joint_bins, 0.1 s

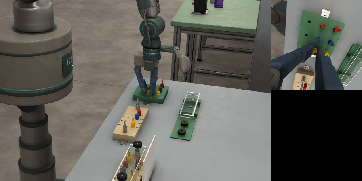R joints 14 48 114 0 17 84, 502 -119 36, 1 0 -100, 99 -14 1, 11. Torso joints 313. Camera 601 -1638 752, -9 90 -43, 99 11 3

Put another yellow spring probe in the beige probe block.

128 128 128 128 128 128 23 128
